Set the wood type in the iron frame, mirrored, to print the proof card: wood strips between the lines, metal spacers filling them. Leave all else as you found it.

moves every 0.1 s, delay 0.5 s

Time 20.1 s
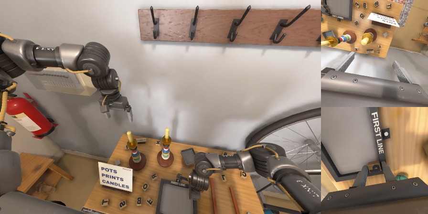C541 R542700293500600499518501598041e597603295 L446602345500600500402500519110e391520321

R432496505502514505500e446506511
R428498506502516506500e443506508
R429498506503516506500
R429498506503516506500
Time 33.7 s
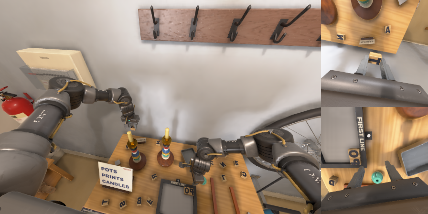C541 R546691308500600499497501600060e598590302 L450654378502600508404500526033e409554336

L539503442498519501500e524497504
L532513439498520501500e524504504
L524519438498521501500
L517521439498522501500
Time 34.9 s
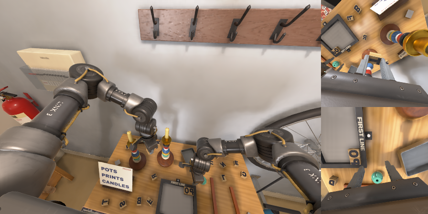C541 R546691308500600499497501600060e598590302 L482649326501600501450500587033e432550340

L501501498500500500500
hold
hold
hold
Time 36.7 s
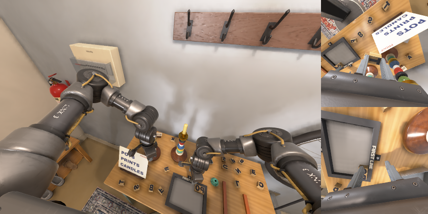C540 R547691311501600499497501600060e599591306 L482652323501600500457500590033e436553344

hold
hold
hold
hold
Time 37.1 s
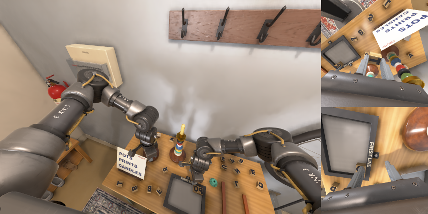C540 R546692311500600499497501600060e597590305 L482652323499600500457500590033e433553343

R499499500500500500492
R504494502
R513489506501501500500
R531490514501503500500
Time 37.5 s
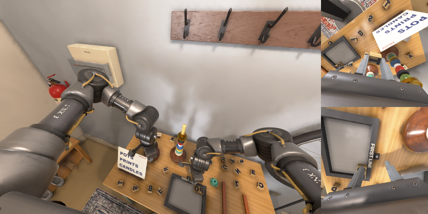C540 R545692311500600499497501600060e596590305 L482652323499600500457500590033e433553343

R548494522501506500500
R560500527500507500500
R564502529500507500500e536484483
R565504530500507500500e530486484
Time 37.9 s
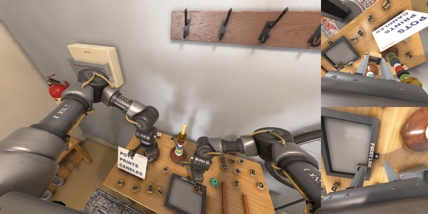C540 R547690311500600499497501600052e600589305 L482652323500600500457500590033e434553343

R566504530500508500500e525488486
R566504530500508500500e519491488
R564504529500507500500e512494493
R557505526500506500500
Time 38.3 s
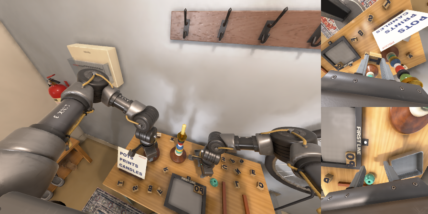C540 R566688320500600500504500600052e613583299 L482652323500600500457500590033e433553343

R549507522501505499500
R536509516501504499500
R525512511501503500500
R514512507500502500500
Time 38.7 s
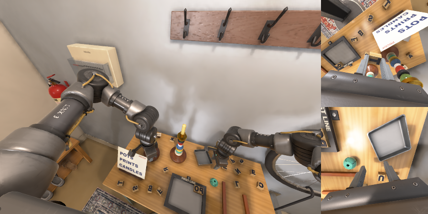C540 R592689332500600499515501599052e620581295 L482652323500600500457500590033e433553343

R506511503
R501507501
R501504500
hold
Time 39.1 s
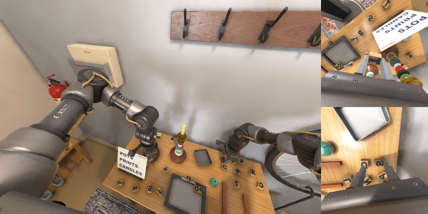C540 R609691340500600500521500598052e619583294 L482651323500600500457500590033e433553343

hold
hold
hold
R500501501
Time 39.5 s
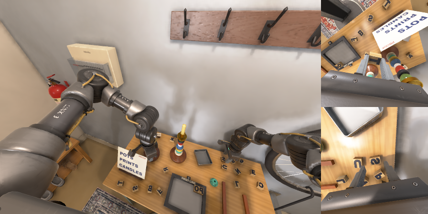C540 R612695341500600500522500597052e617585295 L482651323500600500457500590033e434553343

R499502501
R499502501
hold
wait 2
L508506497500503500500
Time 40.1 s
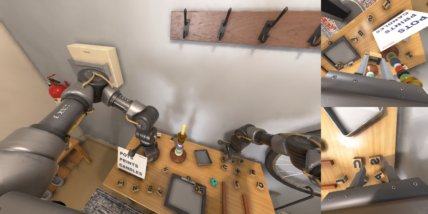C540 R612695342500600500522500597052e617586295 L482651323500600500457500590033e433553343

L519513493500506499500
L535523486500512498500
L547530482501517498500
L556534478501521497500e555526491
L558533478501521497500e557524486
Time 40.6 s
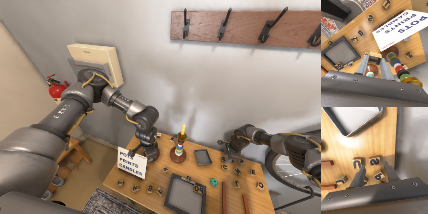C540 R612695342500600500522500597052e617586295 L482652323500600500458500591033e434554343

L558533477501522497500e555525482
L558533476500522497500e552524479
L557534477500522496500
L556533478500522496500e540534473
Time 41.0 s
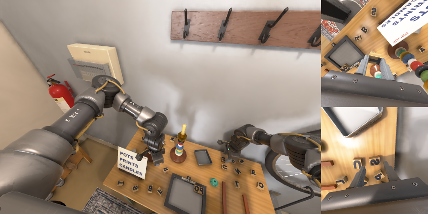C540 R612695342500600500522500597052e617586295 L497661317502600500475500597033e452564341

L551532480500519497500e531540472
L544531482500516497500e525539472
L533528487500512498500e516532476
L522524492500508498500e510526481
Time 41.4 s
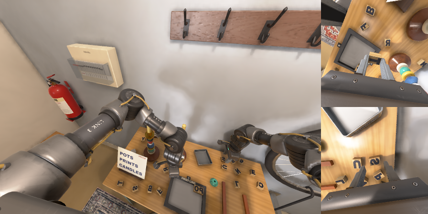C540 R612695342500600500522500597052e617586295 L520674308505600499505501600033e473575333

L511519496500504499500e504519487
L505514498e501514492
L501508500
L500505500
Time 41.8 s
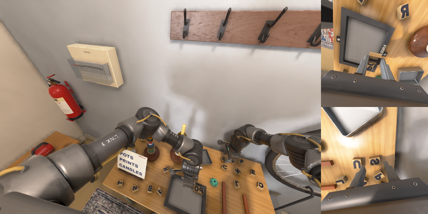C540 R612695342500600500522500597052e616586295 L539686301509600497530500596033e484590321

hold
hold
hold
hold
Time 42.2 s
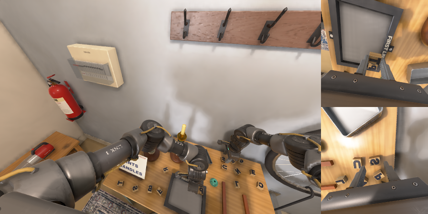C540 R612695342500600500522500597052e616586295 L544693299509599496535500594033e485597317

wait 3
L499502501
L499503502
L499502501500501500500
hold
L500501500
hold
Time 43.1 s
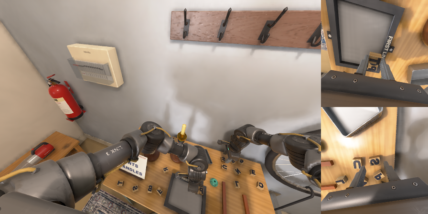C540 R612695342500600500522500597052e616586295 L544693299510599496534500594033e485597317

L499501500
L498501499
L497502499
L498504499
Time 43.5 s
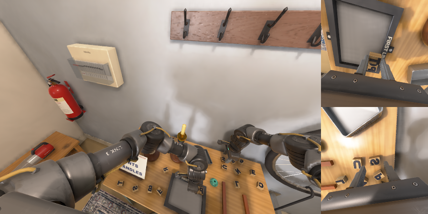C540 R612695342500600500522500597052e617586295 L544694299510599496535500594033e485597317

L499505500
L500506500
L500507500
L500507499
L500507500
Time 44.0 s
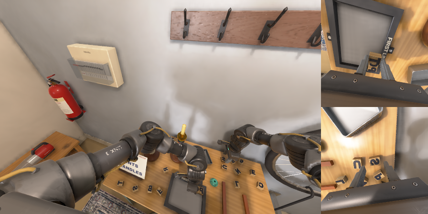C540 R612695342500600500522500597052e617586295 L543694299510599496535500594033e484598317

L500507500
L500507500
L501507500
L503506501
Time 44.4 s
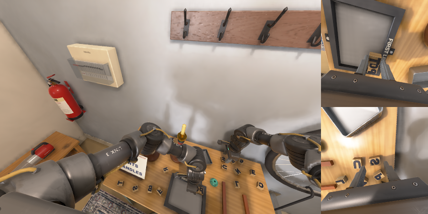C540 R612695342500600500522500597052e616586295 L543696299509599496535500594033e484599316

L504505502
L504504502e501504497
L503503501e499506497
L502503500
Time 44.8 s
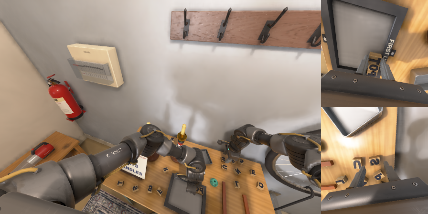C540 R612695342500600500522500597052e617586295 L543699299510599496535500594033e485600315

L501503500
hold
L500502500
hold
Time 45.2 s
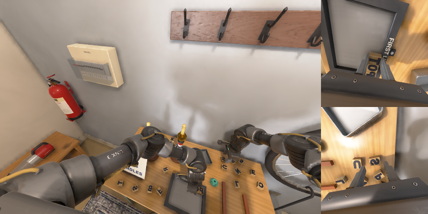C540 R612695342500600500522500597052e616586295 L544700300509599496535500594033e485602313

hold
hold
R499506501500501500500 L500501500500500500510
R499512502 L500501500500500500508
R499516502500501500500
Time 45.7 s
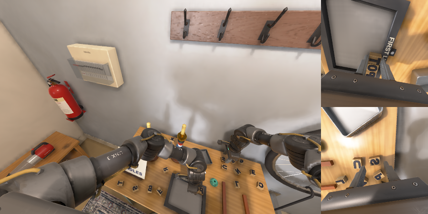C540 R612695342500600500522500597052e616586295 L544701300510599496535500594033e485603313

R500515502 L500500501
R500512501 L500493501
R500508500500500500460 L497486500501501500500
R500504500500500500460 L483482500501505500500
R500503500500500500460 L467484501501510501511
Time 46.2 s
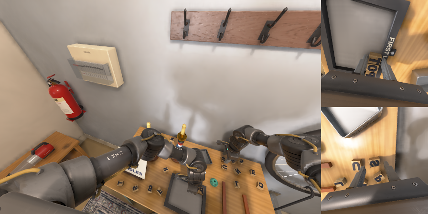C540 R612699342500600500523500597052e614589296 L544701300510599496535500594041e485603313

L451489502500515501500
R499501501500500500464 L441494503500518502500
L435498503500520502500e454488528
L435499503501521502500
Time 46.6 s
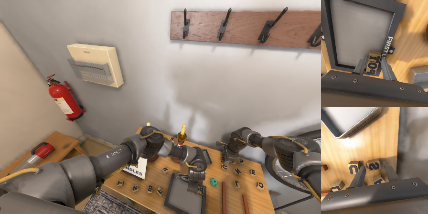C540 R612702342500600500524500597051e611592296 L542696300509600497538499593041e483601317

L436500502501522501500
L436500502501522502500
L435500503501522502500
L435500503501522502500e452486513
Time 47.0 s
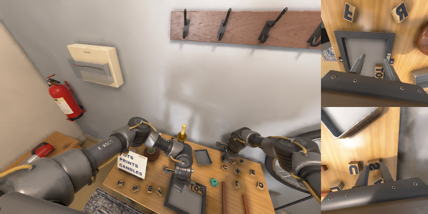C540 R612702342500600500524500597033e611592296 L521692301507600496558499581052e467597327

L435500503501522501500e450486510
L437500503501521501500e447488506
L437500502501521501500e436496499
L437500502502521501500e431499492
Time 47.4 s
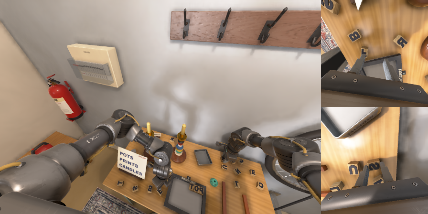C540 R612702342500600500524500597033e611592296 L495691302504600496580499561052e447594334

L436500502502521501500e425499485
L438501503502520501500e428495481
L446503503501518500500e438491480
L455505502501515500500e447493478
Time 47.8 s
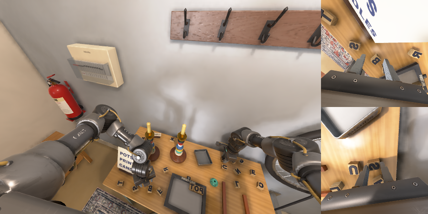C540 R612702342500600500524500597033e611592296 L470691303502600497594500534052e425591336

L467507502501511500500e457498478
L476509502501507500500e469501481
L486510501501504500500e483501489
L493509501500502500500e493501495
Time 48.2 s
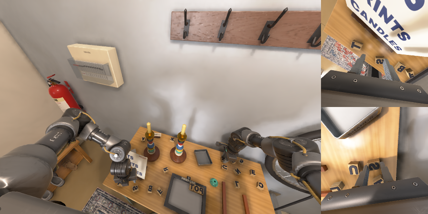C540 R612702342500600500524500597033e612592296 L446691303500600499600500508052e398590329

L497506500e497501497
L500504500e499500499
L500502500
hold
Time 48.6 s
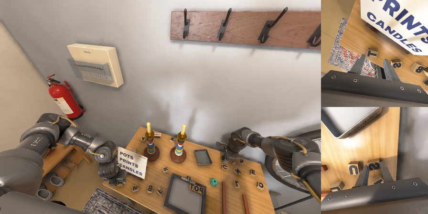C540 R612702342500600500524500597033e612592296 L435694304501600500600499496052e385590321

hold
R500494500
R498486499500498500500
R489481497500489500500
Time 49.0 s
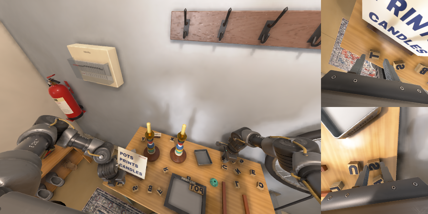C540 R612702342500600500524500597033e611592296 L434695304500600500600500496052e384591320

R479482494500478500500
R470484491500468500500e507474505
R465486489499463500500
R462488487499459500500
R463490487499459500500e499487504
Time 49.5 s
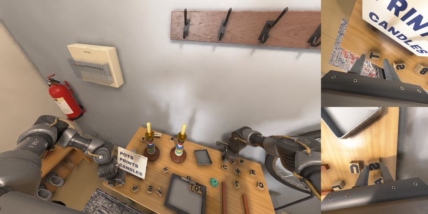C540 R611698342500600500522500598033e615588296 L434695304500600500600500496052e384591320

R465491486500458501500e501494502
R466492486500458501500e499496502
R468493485500458501500e495491506
R468493485499457500500e493491507
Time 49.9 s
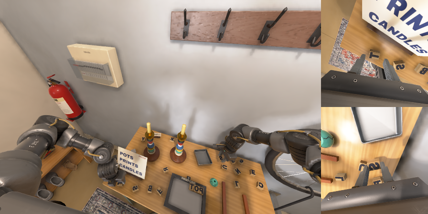C540 R599692339500600500477500597033e616579298 L434695304500600500600500496052e384591320

R468495483499457500500e493496506
R468496482500457500500e490495508
R468497481500457501500e487492510
R469498480499457501500e486494510
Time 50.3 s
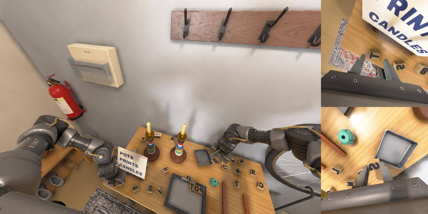C540 R585688333500600500428500569033e615577300 L434695304500600500600500496052e384591320

R469499479499458500500e487503507
R467501478500459500500
R465503478500460500500
R463506476499460501500
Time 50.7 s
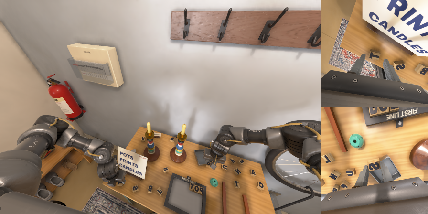C540 R573685326501600500401501516033e610576303 L434695304501600500600499496052e384591320

R462508476499462501500e473509510
R462509476500464501500e473515507
R466510478500469500500e473515506
R471511481500474500500e472511506
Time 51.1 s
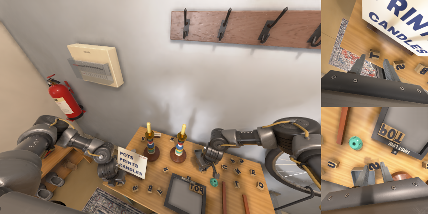C540 R560685318501600500408501460033e603577306 L434695304500600500600500496052e384591320

R477511486500481500500
R483511489500486500500
R490510494500492500500
R495509497500496501500
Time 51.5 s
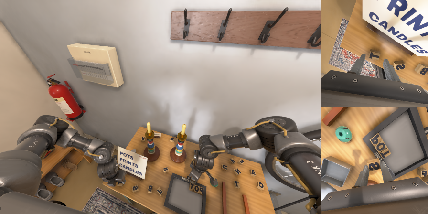C540 R545688308501600499441500420033e592583309 L434695304500600500600500496052e384591320

R498506498500498501500
R500504499
hold
hold
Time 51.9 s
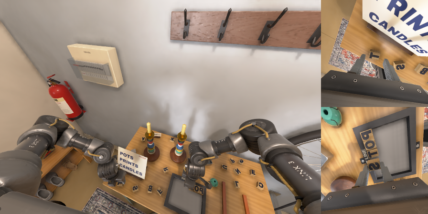C540 R537692303501600499462500407033e585587311 L434695304501600500600499496052e384591320

hold
hold
hold
R500502500
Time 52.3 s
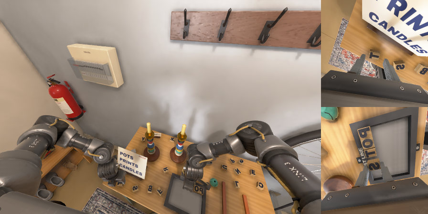C540 R536694302500600499465500406033e584588310 L434695304500600500600500496052e384591320

R500503500
R500505500501499499500
R500507500
R500507500
R501507500e504506497
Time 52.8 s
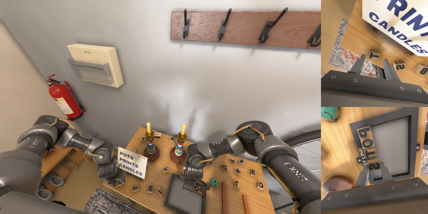C540 R536694302500600500465500406033e584588310 L434695304500600500600500496052e384591320

R501507500e506507496
R501508500e505507496
R500508500e503505497
R500508499e503505497
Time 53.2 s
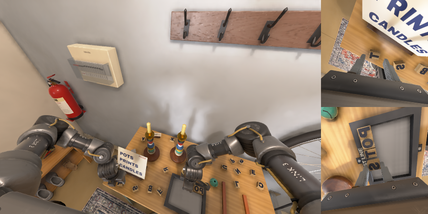C540 R536696302501600500466501406033e583590310 L434695304500600500600500496052e384591320

R501506500
R503505502
R504505502
R504504501
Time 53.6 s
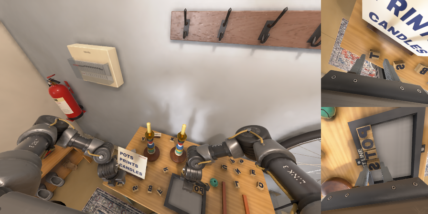C540 R536698302501600500466501406033e584593308 L434695304500600500600500496052e384591320

R503503501
hold
R501503501
hold
